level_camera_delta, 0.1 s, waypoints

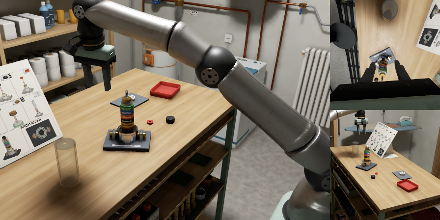R -184 384 893, 5 99 10, -92 0 40, 50. Camera 651, 1 46 89, 100 -3 0

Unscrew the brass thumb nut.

R544517565493532504500
